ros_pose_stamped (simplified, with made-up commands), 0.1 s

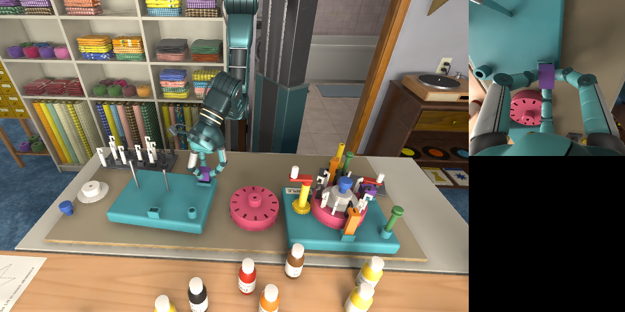R 368 304 92, 6 -4 -100, -93 -36 -4, 21, tips 0 -21 151, 17 10 151, -14 8 150. Base. Camera 570 830 559, -39 -70 -59, -87 49 0
pose: {position: {x: 0.3682, y: 0.3036, z: 0.0923}, orientation: {x: -0.824, y: 0.566, z: -0.034, w: 0.001}}
gripper: {position: 0.0214}
thumb: {thumb_x: 0.0000, thumb_y: -0.0208, thumb_z: 0.1509}
index: {index_x: 0.0173, index_y: 0.0100, index_z: 0.1512}
middle: {middle_x: -0.0140, middle_y: 0.0081, middle_z: 0.1502}
base: {forward: 0.0000, left: 0.0000, turn_left: 0.000}

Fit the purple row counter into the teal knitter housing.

pose: {position: {x: 0.3677, y: 0.3038, z: 0.0890}, orientation: {x: -0.824, y: 0.565, z: -0.038, w: -0.001}}
gripper: {position: 0.0181}
thumb: {thumb_x: 0.0000, thumb_y: 0.0085, thumb_z: 0.1337}
index: {index_x: -0.0152, index_y: -0.0190, index_z: 0.1213}
middle: {middle_x: 0.0193, middle_y: -0.0105, middle_z: 0.1228}
base: {forward: 0.0001, left: 0.0000, turn_left: 0.000}
